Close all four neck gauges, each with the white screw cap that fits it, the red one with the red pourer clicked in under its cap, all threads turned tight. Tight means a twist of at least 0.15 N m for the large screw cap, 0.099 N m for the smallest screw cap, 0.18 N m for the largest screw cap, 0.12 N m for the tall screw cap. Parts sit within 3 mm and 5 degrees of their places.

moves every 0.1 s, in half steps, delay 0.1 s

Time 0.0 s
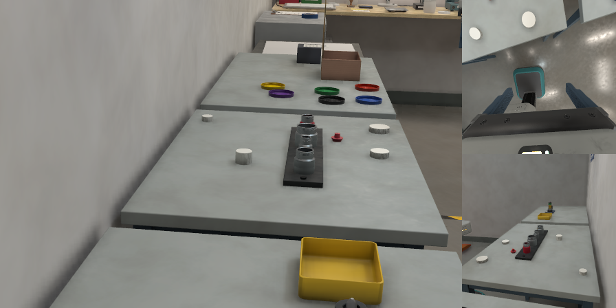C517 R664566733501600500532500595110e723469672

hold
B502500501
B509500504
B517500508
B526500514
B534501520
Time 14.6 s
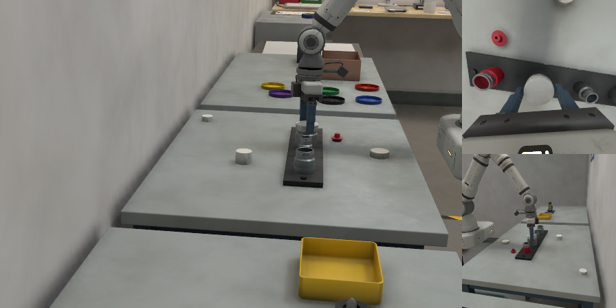C517 R553618692501600500519499402066e611487685

R502502499503384500500
R500500500500384500500
R501498502500384500500
R501498502500384500500
R500500500502384499500
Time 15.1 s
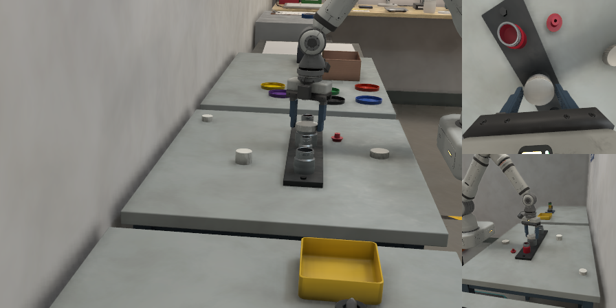C517 R553618692500600500593500463066e611487685

R500500500502384499500
R500500500502384499500
R500498500500384500500
R500498500500384500500
R500500500500384500500
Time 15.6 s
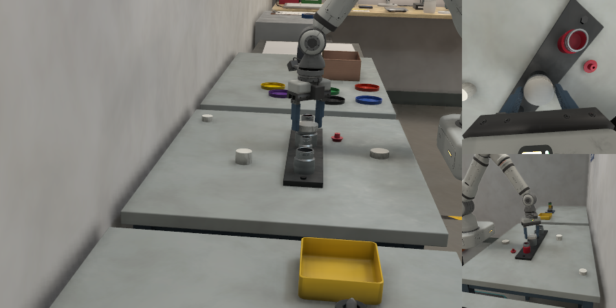C517 R553618692500600500579500562066e611487685

R500500500502384499500
R500500500502384499500
R500498500500384500500
R500498500500384500500
R500498500501384502500
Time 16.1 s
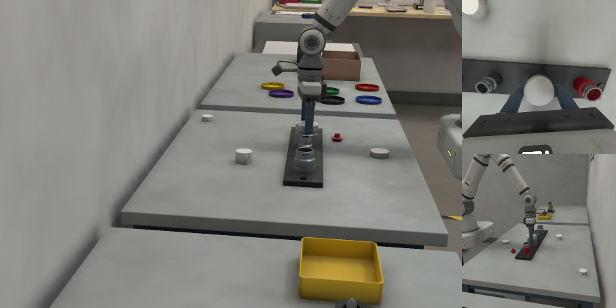C517 R553618692500600500486500599066e611487685

R500500500503384500500
R500500500502384499500
R500500500502384499500
R501498502500384500500
R503498500500384500500
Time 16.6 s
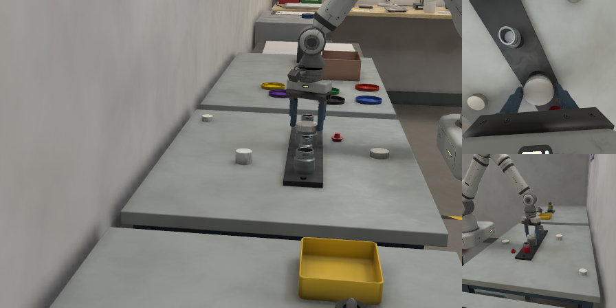C517 R553618692500600500408500538066e611487685

R500498500500384500500
R500500500503384500500
R500500500503386500500
R500500500500420500500
R500498500500464500500
